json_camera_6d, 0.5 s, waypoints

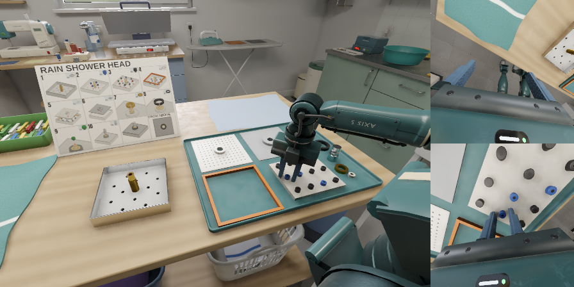R 209 90 581, 1 81 59, 86 29 -41, 26. L -457 68 229, 0 81 59, 82 -33 46, 110. Base. Head -35 36. Camera 443, 0 -81 -59
{"right": {"position": [0.209, 0.090, 0.581], "rotation": [0.504, -0.515, 0.693, 0.863, 0.293, -0.411], "gripper": 0.026}, "left": {"position": [-0.457, 0.068, 0.229], "rotation": [-0.568, -0.483, 0.667, 0.823, -0.332, 0.460], "gripper": 0.110}, "base": [0.000, 0.000, 0.000], "head": [-0.602, 0.626]}

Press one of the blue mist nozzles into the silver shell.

{"right": {"position": [0.210, 0.090, 0.581], "rotation": [0.504, -0.516, 0.693, 0.864, 0.294, -0.409], "gripper": 0.002}, "left": {"position": [-0.457, 0.068, 0.229], "rotation": [-0.568, -0.482, 0.667, 0.823, -0.333, 0.460], "gripper": 0.110}, "base": [0.000, 0.000, 0.000], "head": [-0.602, 0.626]}
